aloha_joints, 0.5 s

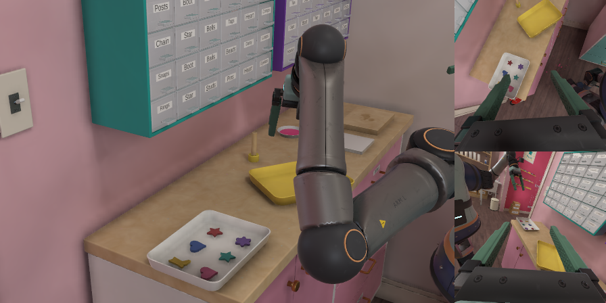R joints 73 48 -58 83 -23 77 -86, 442 -98 327, -26 96 -7, 93 27 25, 80. L joints 104 126 -43 130 -55 100 -4, 204 411 325, 59 -11 -80, -31 -95 -10, 80. Torso joints 349. Camera -673 757 693, 89 -22 -40, -24 -97 1
[1.808, 2.199, -0.759, 2.270, -0.964, 1.752, -0.072, 1.00, 1.268, 0.834, -1.011, 1.456, -0.397, 1.337, -1.496, 1.00, 0.349]

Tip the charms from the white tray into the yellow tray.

[1.806, 2.281, -1.138, 2.294, -1.248, 1.683, -0.552, 0.73, 1.271, 0.834, -1.010, 1.456, -0.397, 1.338, -1.493, 1.00, 0.348]
